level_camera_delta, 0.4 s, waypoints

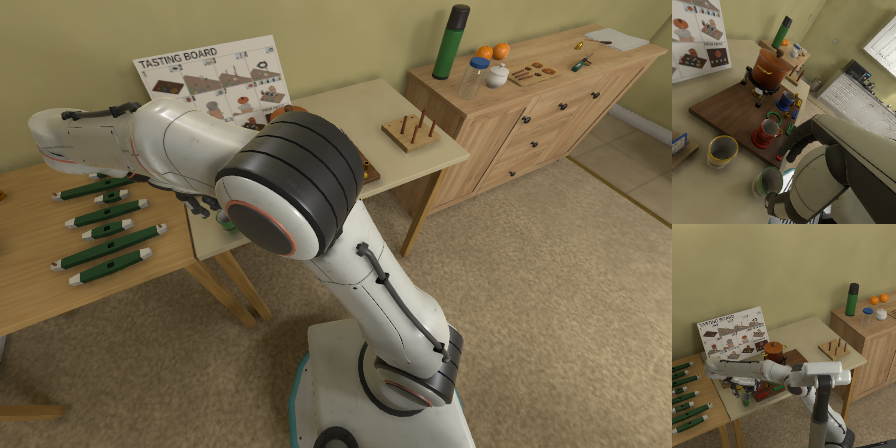R -286 514 418, 0 100 1, 89 -1 45, 65, tips 21 23 177, 34 110 178, 9 110 178, -14 57 94, -30 55 85. Base. Camera 614, 0 82 57, 100 0 0

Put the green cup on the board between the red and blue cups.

R499547499499500500501t500502500i500499500m500499500r500500499l500500499 B500500500
